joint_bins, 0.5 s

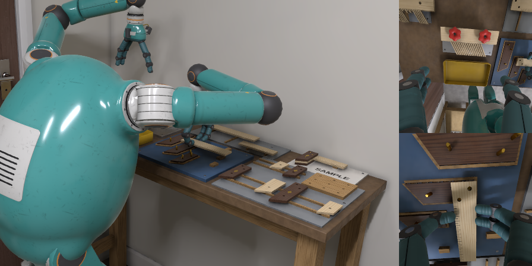R joints 93 54 -62 118 86 -96 84, 427 -106 25, 3 -1 -100, 100 -2 3, 31, tips 0 -25 130, 12 23 131, -12 23 131. L joints 122 74 -66 106 -65 106 -25, 439 198 237, 0 0 -100, 0 -100 0, 126, tips 0 75 145, 12 -74 147, -12 -74 147. Torso joints 419. Base. Camera -854 -1062 640, 76 56 -34, 61 -79 5

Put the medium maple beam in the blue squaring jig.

125 127 126 128 125 130 128 34 128 128 128 128 128 128 128 128 128 128 128 128 128 128 128 128 255 128 128 128 128 128 128 128 128 128 128 128 128 128
